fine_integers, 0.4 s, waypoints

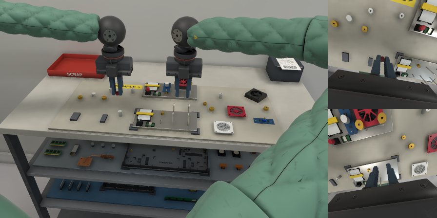R 755 -159 91, 0 1 -100, 14 -99 -1, 24. L 720 60 86, 0 0 -100, 14 -99 0, 12. Camera -12 -280 569, 79 19 -58, 24 -97 1
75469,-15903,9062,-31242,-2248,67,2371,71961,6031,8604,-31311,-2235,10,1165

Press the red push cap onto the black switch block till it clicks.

81336,-22177,6624,-31285,-2242,4,2371,66172,-1990,8272,-31336,-2223,77,0
